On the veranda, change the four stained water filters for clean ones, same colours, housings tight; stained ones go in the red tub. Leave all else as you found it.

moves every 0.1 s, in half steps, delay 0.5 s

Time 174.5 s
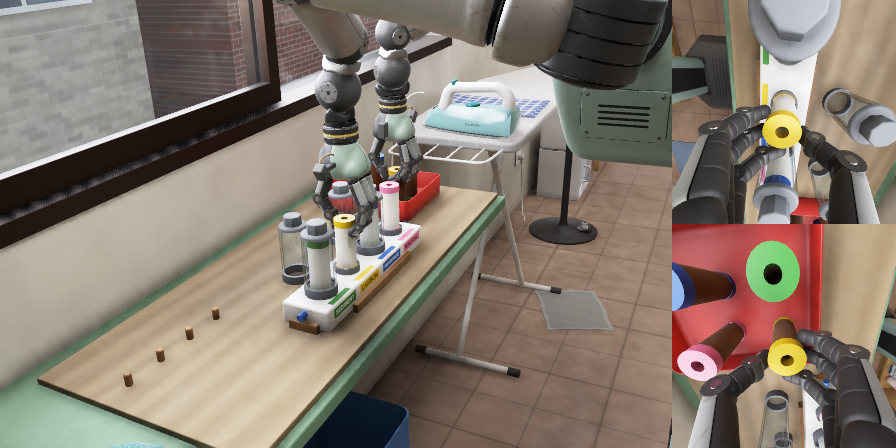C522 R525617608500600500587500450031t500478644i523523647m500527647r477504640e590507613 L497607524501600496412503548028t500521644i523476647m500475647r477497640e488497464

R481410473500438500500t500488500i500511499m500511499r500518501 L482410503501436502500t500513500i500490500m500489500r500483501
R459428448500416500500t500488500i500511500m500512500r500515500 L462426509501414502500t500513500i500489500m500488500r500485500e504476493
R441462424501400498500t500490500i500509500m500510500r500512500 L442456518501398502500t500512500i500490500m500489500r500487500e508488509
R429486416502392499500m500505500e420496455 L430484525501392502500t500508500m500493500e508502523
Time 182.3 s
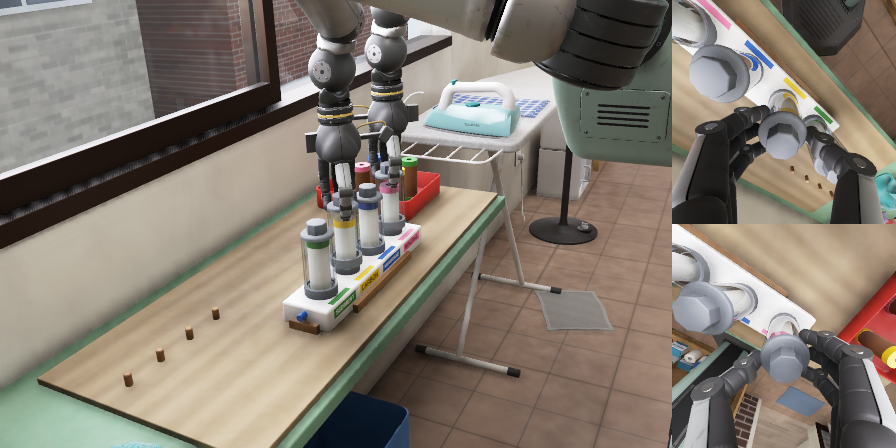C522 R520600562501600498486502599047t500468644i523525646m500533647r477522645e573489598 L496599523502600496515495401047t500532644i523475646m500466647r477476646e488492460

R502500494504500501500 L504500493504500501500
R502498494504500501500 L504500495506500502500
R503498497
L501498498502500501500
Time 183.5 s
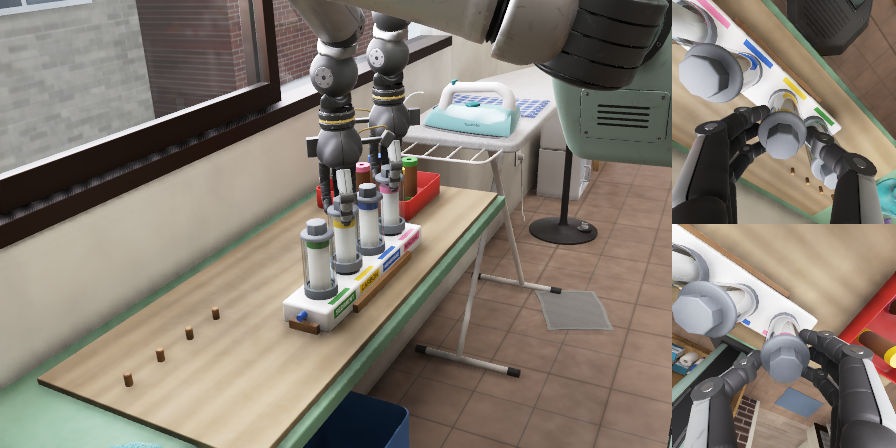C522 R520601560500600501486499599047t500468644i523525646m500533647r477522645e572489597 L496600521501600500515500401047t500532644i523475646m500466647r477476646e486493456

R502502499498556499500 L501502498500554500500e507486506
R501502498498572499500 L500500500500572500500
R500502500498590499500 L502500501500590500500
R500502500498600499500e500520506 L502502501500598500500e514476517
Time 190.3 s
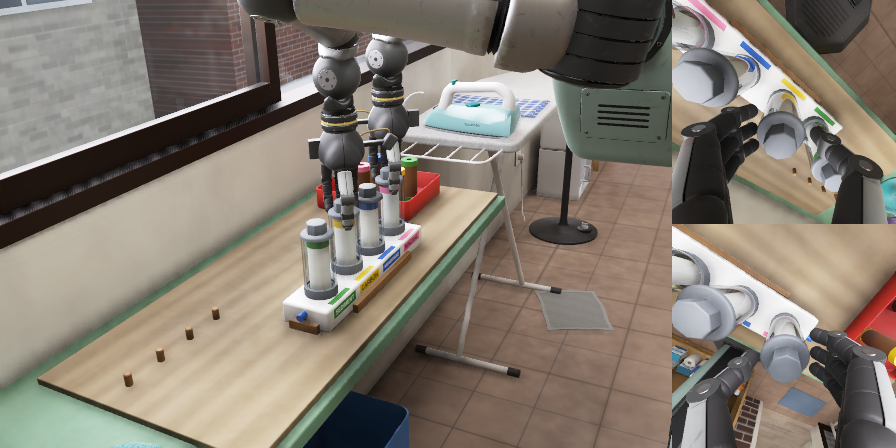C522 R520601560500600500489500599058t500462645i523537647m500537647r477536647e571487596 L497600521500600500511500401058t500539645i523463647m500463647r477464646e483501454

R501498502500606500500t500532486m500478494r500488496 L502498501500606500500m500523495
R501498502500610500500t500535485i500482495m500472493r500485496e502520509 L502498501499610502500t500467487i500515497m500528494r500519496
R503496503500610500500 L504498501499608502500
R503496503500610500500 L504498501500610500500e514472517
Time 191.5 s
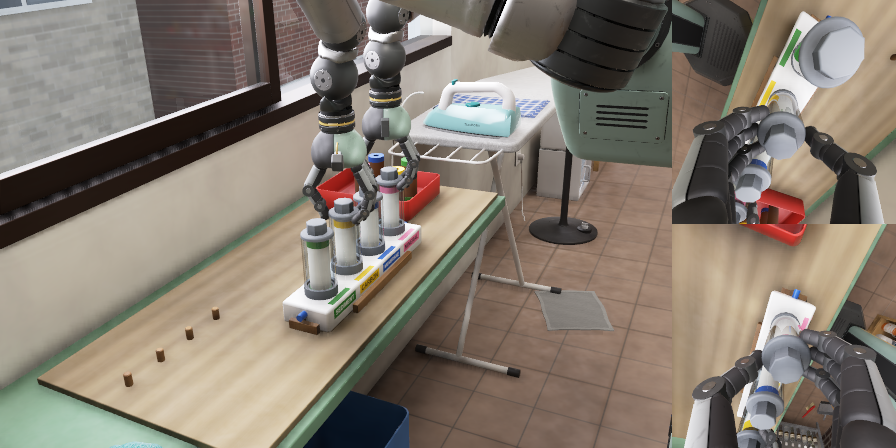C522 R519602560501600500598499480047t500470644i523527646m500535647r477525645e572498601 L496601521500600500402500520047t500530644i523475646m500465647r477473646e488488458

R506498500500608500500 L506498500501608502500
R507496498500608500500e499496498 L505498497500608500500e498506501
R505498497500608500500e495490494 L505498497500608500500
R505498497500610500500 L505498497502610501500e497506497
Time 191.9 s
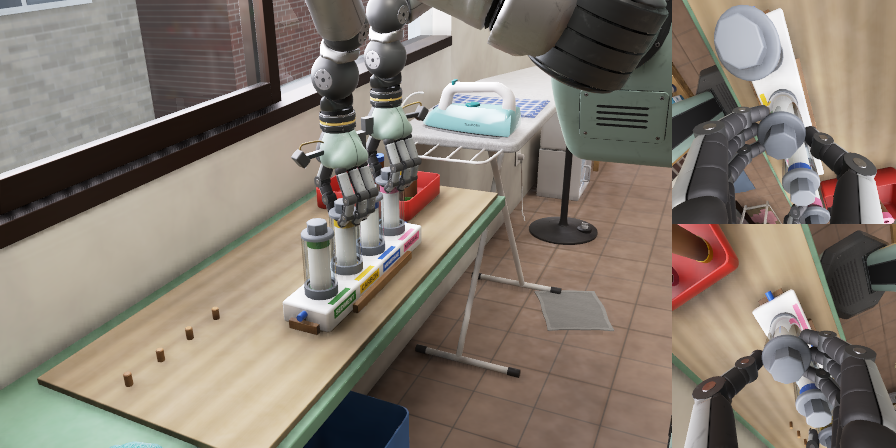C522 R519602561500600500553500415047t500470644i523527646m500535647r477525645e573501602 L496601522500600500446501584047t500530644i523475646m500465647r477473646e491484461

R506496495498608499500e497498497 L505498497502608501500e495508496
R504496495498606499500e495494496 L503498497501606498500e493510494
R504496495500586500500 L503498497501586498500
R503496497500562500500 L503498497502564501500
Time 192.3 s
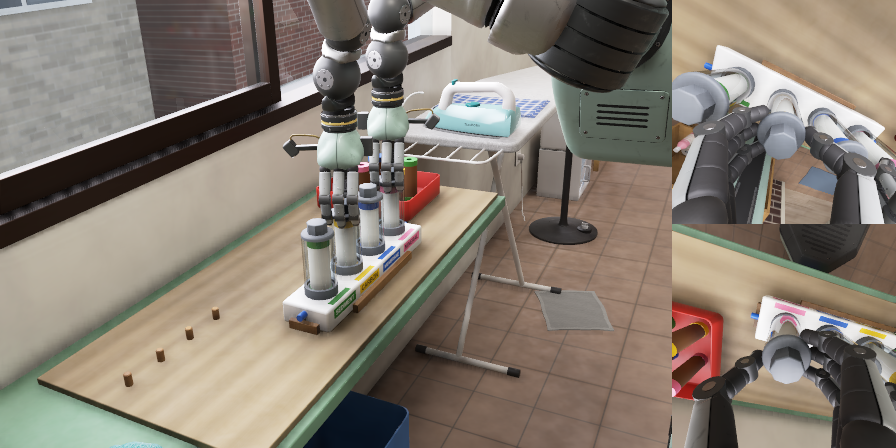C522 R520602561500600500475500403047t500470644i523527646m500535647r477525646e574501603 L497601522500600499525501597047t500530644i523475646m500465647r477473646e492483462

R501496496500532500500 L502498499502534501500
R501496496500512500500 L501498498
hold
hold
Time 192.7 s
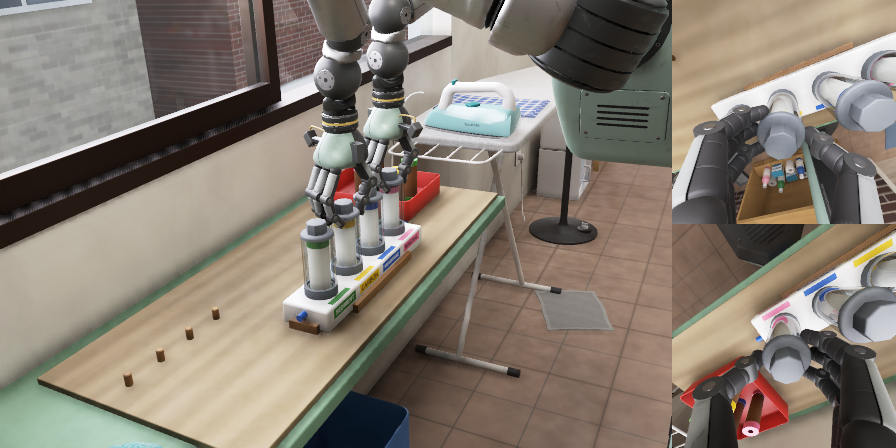C522 R520602561500600500414500450047t500470644i523527646m500535647r477525646e574500603 L497601522500600499586500551047t500530644i523475646m500465647r477473646e491484462

hold
Rt500527490i500487497m500479496r500489497 L501498498501502498500t500474491i500510497m500520496r500513497
R499496496500502500500t500510498i500496499m500493499r500496499 L499498496t500491498i500504499m500507499r500504499
Rt500499500i500501500m500501500r500501500 Lt500501500i500499500m500499500r500499500
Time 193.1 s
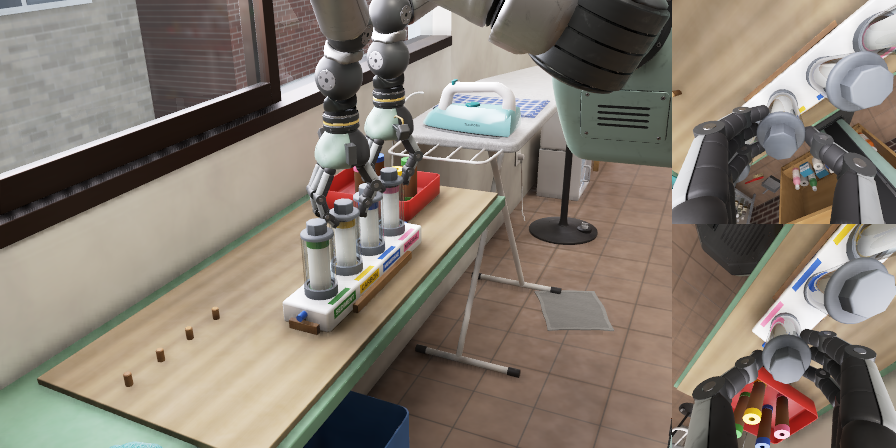C522 R520602561500600500405500469047t500470644i523527646m500535647r477525646e574502603 L497601522500600500595501531047t500530644i523475646m500465647r477473646e492482462

R499496496500496500500 L499498498500494500500
R499498496500478500500i500501500m500501500r500501500 L501498498500478500500i500499500m500499500r500499500
R501498498502458501500t500501500i500501500m500501500r500501500e495488494 L501498496502458501500t500499500i500499500m500499500r500499500
R501498498502428501500t500499500i500503500m500503500r500503500 L501498496502428501500t500502500i500497500m500497500r500497500
R501498498500402500500t500494500i500508500m500506500r500510500 L501500496500404500500t500506500i500490500m500494500r500491500
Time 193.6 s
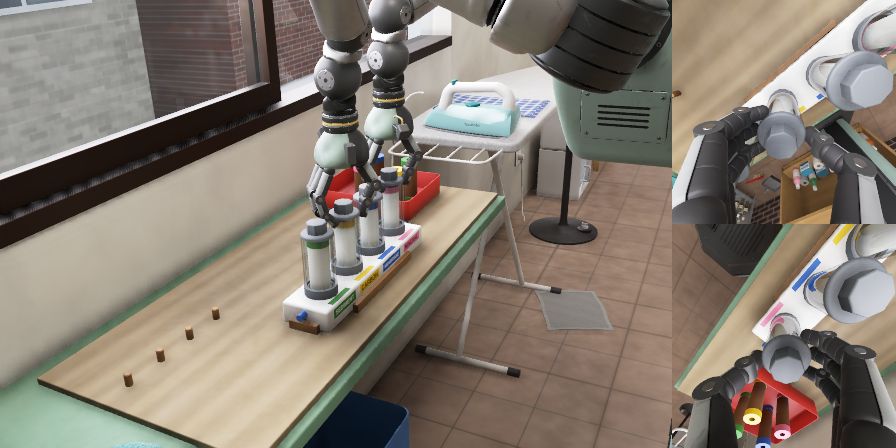C522 R520602561500600500405500470049t500469645i523527646m500535647r477525646e574502603 L497601522500600500595500530049t500532644i523474646m500465647r477473646e492482462

R501498498500392500500t500491500i500509501m500506500r500514501e496482493 L499500498500392500500t500509500i500486500m500494500r500490500
R501498498502390501500t500491500m500504500r500511501 L501498498500390500500i500489501m500497500
R501498498502388501500t500496500i500504500m500501500r500505500 L502498499500390500500t500504501i500495501m500500499
R503498497500390500500t500499500m500499500e495480490 L501498496500390500500t500501501i500500501m500502500
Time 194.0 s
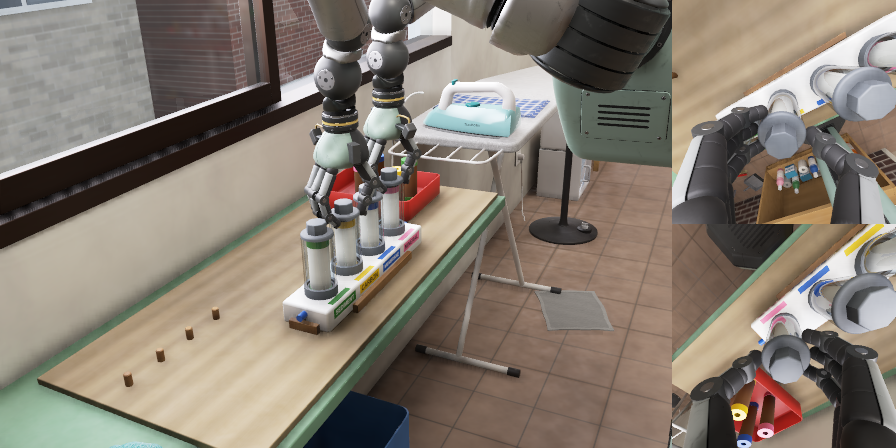C522 R520602561500600500414500449053t500467645i523529646m500537647r477527646e574501603 L497601522500600500586500552053t500533644i523473646m500463647r477471646e491483461

R501498498500388500500t500501500m500498500r500499500 L501498496500388500500i500501500m500502500
R501498498502392501500m500497500e491478487 L501498498502392501500t500499500m500502501e493524496
R502498499502392501500 L501500498500390500500m500502500
R503498497500390500500 L503500497500390500500
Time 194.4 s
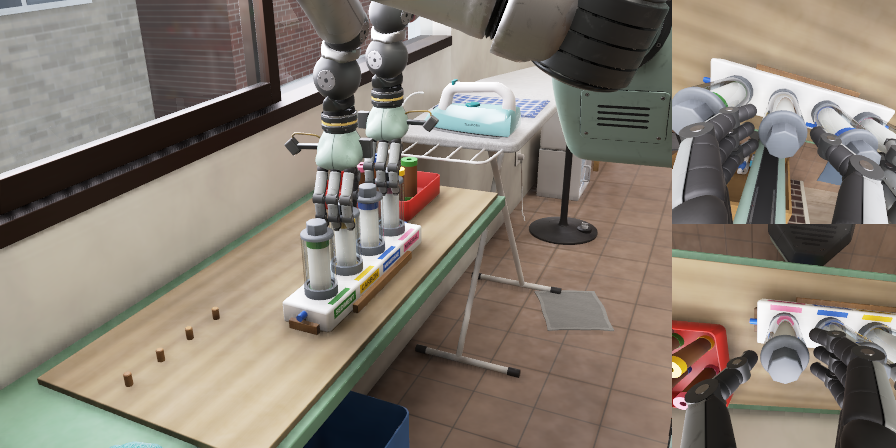C522 R520602561500600500477500403066t500459645i523537647m500543647r477540647e573497601 L497601522500600500523500597065t500541644i523460646m500458647r477462646e488490459

R501498498500388500500e492478485 L503498497500388500500
R501498498500388500500 L501498498500390500500e498508499
R501498498502390501500e497498497 L501498498500392500500e501498504
R502500499502390501500 L502498499500388500500e500500500
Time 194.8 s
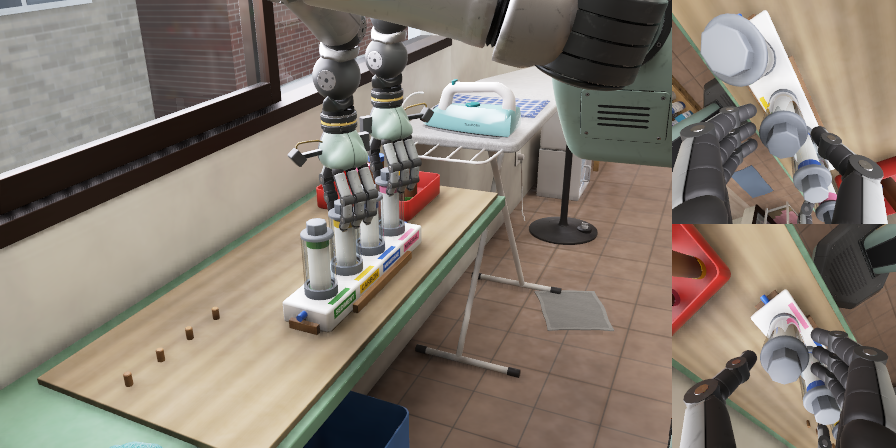C522 R520602561500600500556500417064t500459645i523539646m500541647r477539646e572492599 L497601522500600500443500582063t500541645i523461647m500460647r477461646e485495456

R504500499500390500500e499508502 L503498497500388500500e501500502
R503498497500390500500 L503498497500392500500
R502498499500390500500e497496497 L502498499500390500500e499504502
R501498498500388500500e498504501 L501500496500388500500e501498502
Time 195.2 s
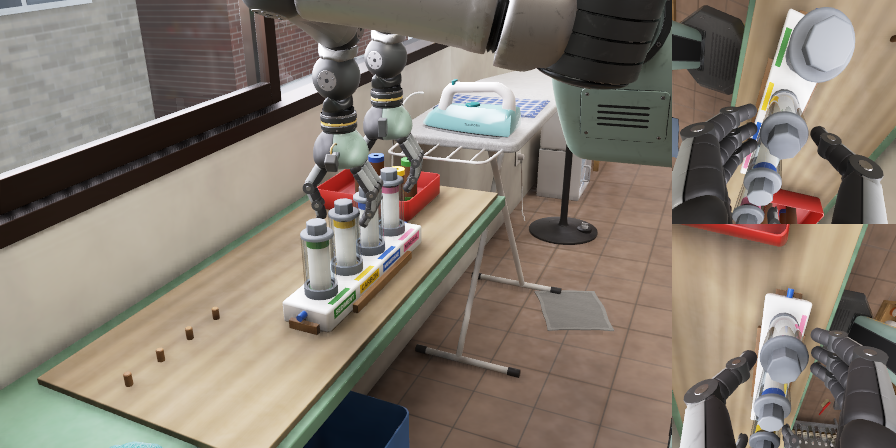C522 R520602561501600500599499486063t500459645i523539646m500540647r477539647e571487596 L497601521500600500401500514062t500541645i523461647m500461647r477461646e484500455

R502498499501390502500 L501498498500390500500e500498500
R502498499501392502500e501508504 L503500497500392500500e501498502
R502498499500412500500 L503498497500412500500
R502498499500436500500 L502498499500436500500
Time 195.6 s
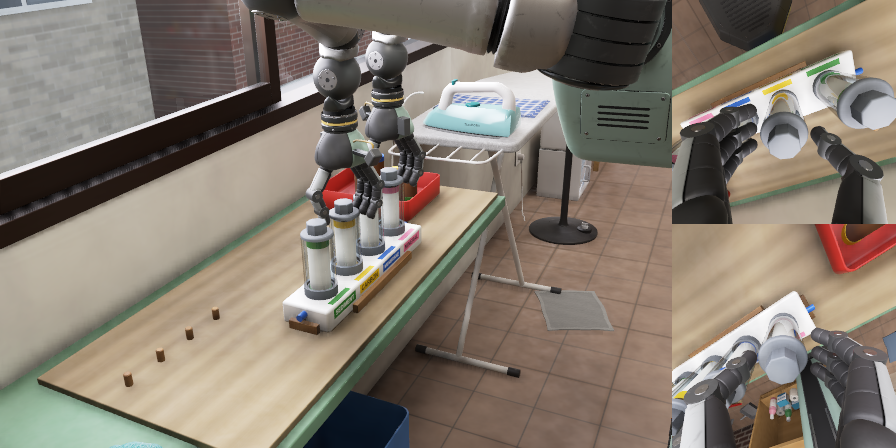C522 R520602561500600500577500564063t500459645i523539646m500540647r477539647e571488596 L497601521500600500423500436062t500541645i523461647m500461647r477461646e484500455

R501498498500466500500 L501498498500464500500
R502498499500488500500 L501498498
R502498499
hold
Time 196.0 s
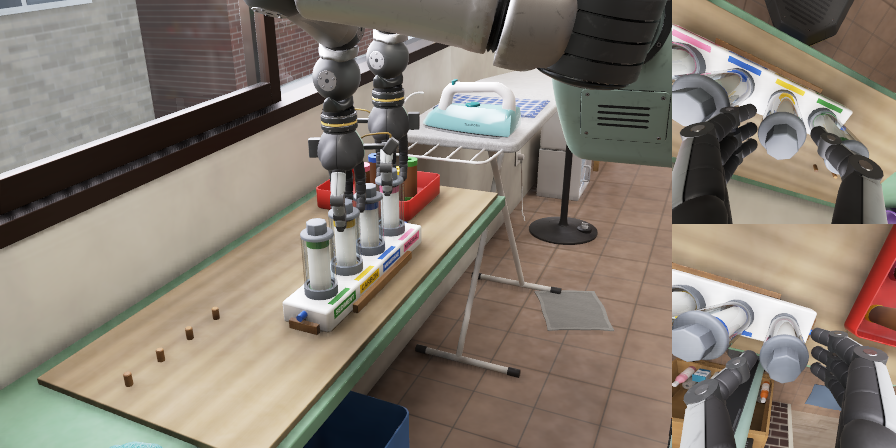C522 R520602561500600500508500600063t500459645i523539646m500540647r477539647e571488596 L497601521500600500492500400062t500541645i523461647m500461647r477461646e484499455

hold
hold
R501498496500504500500t500503500i500497500m500496500r500497500 L501498496502504501500t500497500i500504500m500503500r500503501
R501498496500508500500t500507500i500493500m500493500r500493500 L501498496502508501500t500493500i500507500m500507500r500507501
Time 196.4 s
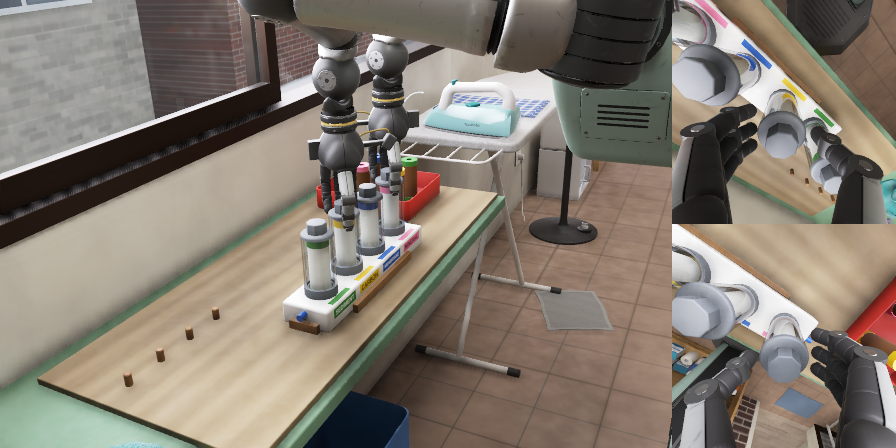C522 R520602561500600500485500599063t500459645i523539646m500540647r477539647e571487596 L497601521500600500515499401062t500541645i523461647m500461647r477461646e484501455

R501500496502508501500t500510500i500490500m500490500r500490500 L503498497500508500500t500490500i500510500m500510500r500510500
R501500498502510501500t500511500i500490500m500489500r500490500 L503500497500510500500t500492500i500506500m500501500r500507500
R501498496500526500500t500507499i500498500m500496499r500498500 L501500496500526500500t500493498i500502499m500504499r500502499e505488506
R501498496498548499500t500519494i500494498m500489497r500493498 L501498496500548500500t500482495i500507498m500511498r500506498
R501498498498574499500t500532488i500488496m500481495r500487496 L502498499500574500500t500471488i500513496m500520495r500513496
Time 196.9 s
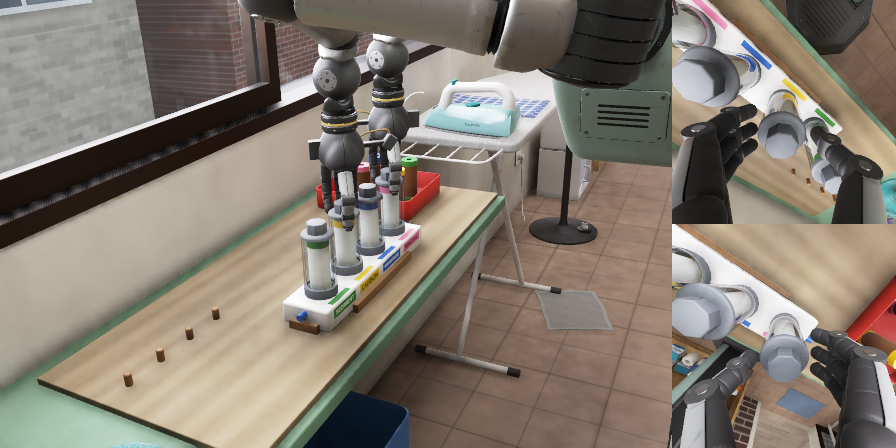C522 R520602561500600500487500599060t500460645i523537646m500538647r477538647e571487596 L497601521500600500513500401060t500540645i523462647m500462647r477462647e483501454

R500498500500594500500t500532487i500486496m500478494r500486496 L502498501500594500500t500469487i500514496m500523495r500514496
R499498502500602500500t500535485i500482495m500472493r500484496 L502498501500602500500t500466485i500516496m500528493r500519495e511474514
R501496502500602500500 L502496501499602502500t500467486r500518496
R501496502500602500500i500483496 L504496501499602502500
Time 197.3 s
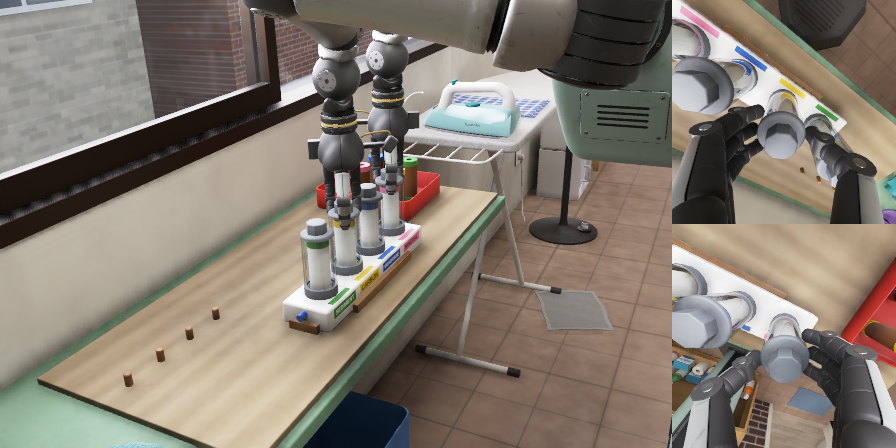C522 R520602560500600500503500600051t500467645i523529646m500535647r477529647e571488596 L497601521500600500497500400051t500532645i523470646m500463647r477470646e484500454

R501496502499606502500i500484496 L504498501498604501500
R503496503499604502500e503518509 L504498501499604502500e515476519
R503496503499604502500 L506496502499604502500
R503496503500604500500 L506498502499604502500
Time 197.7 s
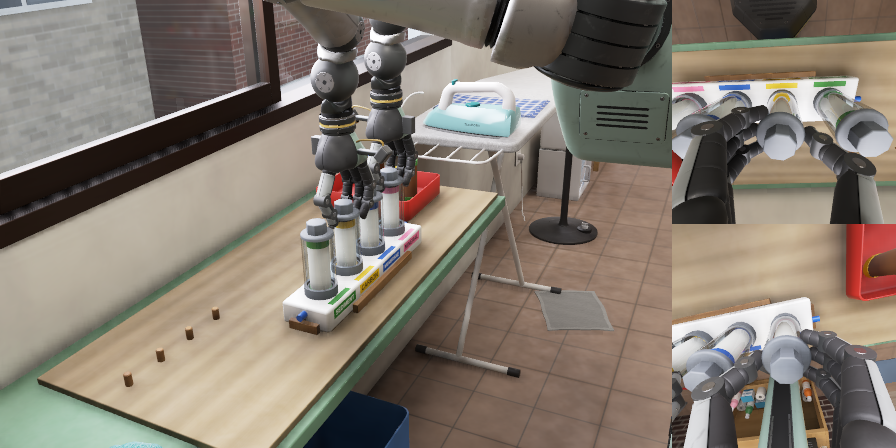C522 R519602560501600500566499575048t500469644i523526645m500535647r477525645e571492599 L496601521500600500434501425048t500530644i523474645m500464646r477472645e485495455

R503498503499604502500 L506498502499604502500e517476520
R503498503499606502500 L506498502499606502500
R504496501499602502500e501508502 L506498500499602502500e507492511
R504498501500604500500e499490498 L506498500500604500500
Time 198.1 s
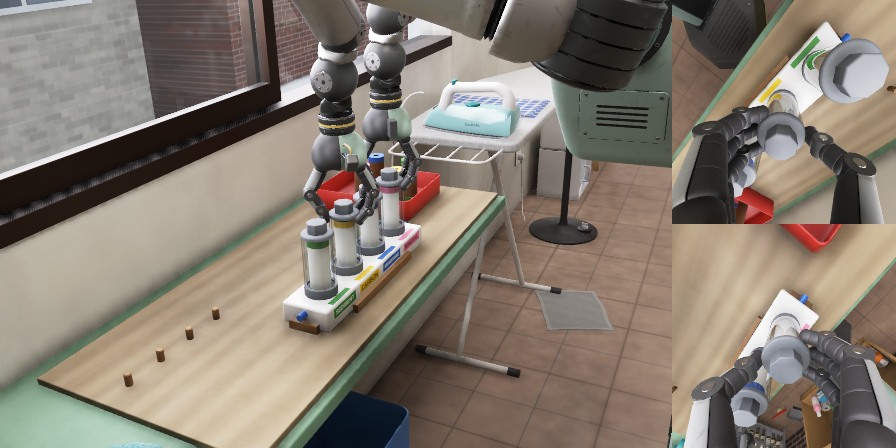C522 R519602560501600500600499507048t500469644i523526646m500535647r477525646e572497601 L496601521500600500400500493048t500530644i523475645m500465646r477473646e487490458

R504498501500602500500 L504498499500604500500e503500505
R504498499500604500500 L506498500502606501500e501500502
R504498499500600500500e499496498 L505498497502600501500e498504499
R504498499500586500500 L505498497501584502500e496508499
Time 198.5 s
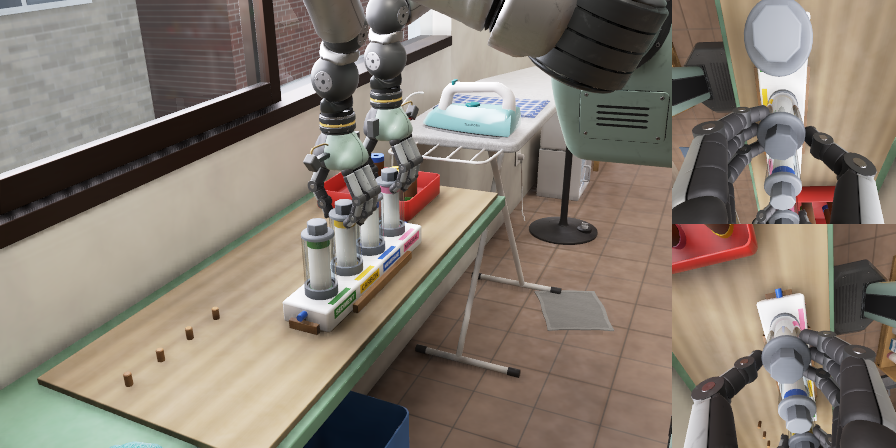C522 R519602561500600500576500435048t500470644i523526646m500535647r477525646e573502602 L496601522500600500424500565048t500530644i523475645m500465646r477473646e491485461

R503496497502564501500 L505498497502562501500
R503496497502542501500e496504499 L505498497502542501500
R503496497500524500500 L503498497502524501500
R503496497500510500500 L504496495502512501500
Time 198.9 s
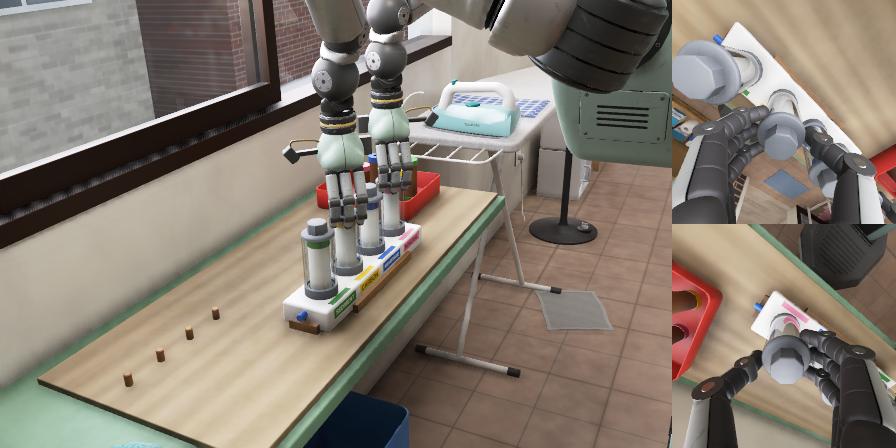C522 R520602561500600499509499400047t500470644i523526646m500535647r477525646e574502603 L497601522501600500491500600048t500530644i523475645m500465646r477473646e491484462

hold
hold
hold
hold
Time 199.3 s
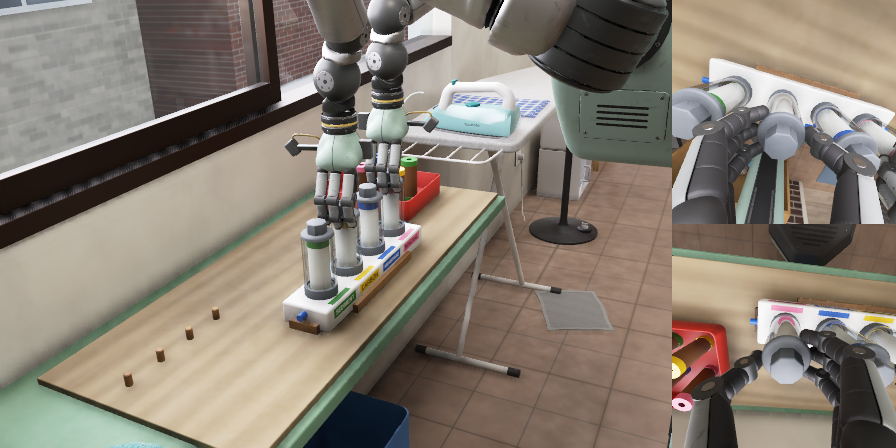C522 R520602561500600500467500406048t500470644i523526646m500535647r477525646e574501603 L497602522500600500533501595048t500530644i523475645m500465646r477473646e492484462

hold
R503494497
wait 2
R503494497502534501500 L503498497501532498500e493510494
R504494495500566500500e495496494 L503498497501560498500e493512496
R504496495500564500500e494484492 L504498495502560499500
R502494494500550500500 L504498495502548501500
R502494494500528500500 L504496495502528501500
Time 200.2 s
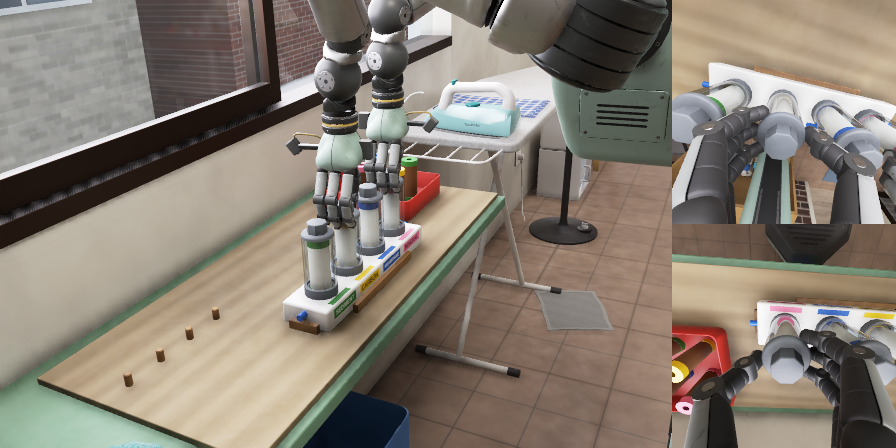C522 R520602561500600499465499406048t500470644i523526646m500535647r477525646e574502603 L497602522499600500536501593048t500530644i523475645m500465646r477473646e492483462

hold
R501494496 L501498496
hold
Rt500527491i500488497m500478495r500488496 Lt500474491i500511497m500521496r500512497
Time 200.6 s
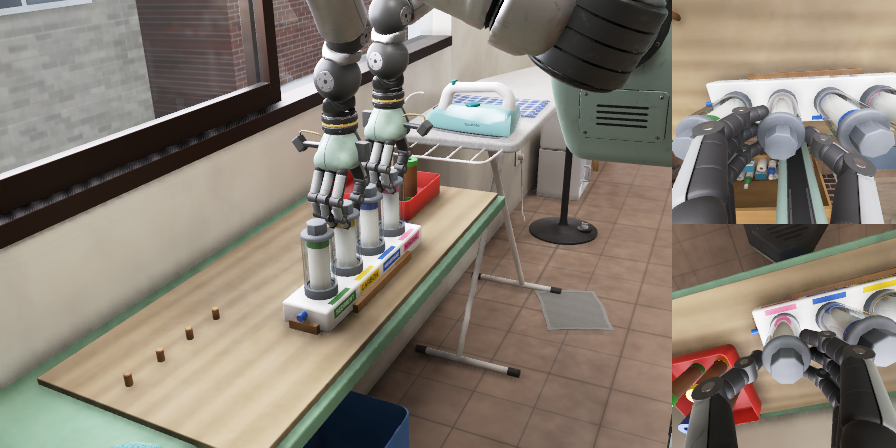C522 R520602561500600499435499424048t500470644i523526646m500535647r477525646e574500603 L497602522500600500563500577048t500530644i523474645m500465646r477473646e492484462

R501494496502502499500t500509498i500496499m500492499r500496499 L504498495500504500500t500491498i500504499m500507499r500504499
R501494496502500499500t500499500i500501500m500501500r500501500 Lt500501500i500499500m500499500r500499500
R501496496500500500500 L503498497502502499500
R503496497500500500500i500501500m500501500r500501500 Li500499500r500499500
